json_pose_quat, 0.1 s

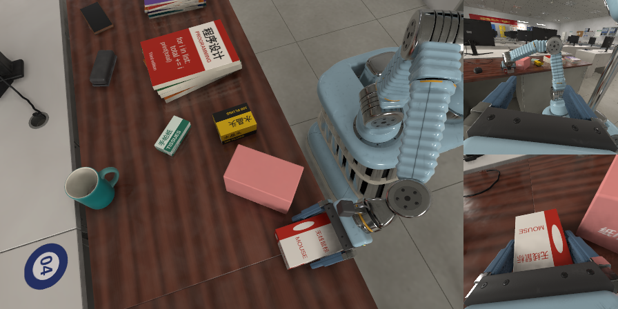R 372 -602 27, -1 -79 -61, -100 1 0, 94. L 362 51 229, -44 -89 -8, -88 45 -12, 94. Camera 438 -762 703, -43 9 -90, 30 95 -6
{"right": {"position": [0.372, -0.602, 0.027], "rotation": [0.313, 0.630, -0.640, 0.310], "gripper": 0.094}, "left": {"position": [0.362, 0.051, 0.229], "rotation": [0.555, 0.350, -0.647, 0.390], "gripper": 0.094}}

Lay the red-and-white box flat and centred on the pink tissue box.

{"right": {"position": [0.371, -0.602, 0.027], "gripper": 0.084}, "left": {"rotation": [0.554, 0.349, -0.647, 0.390]}}
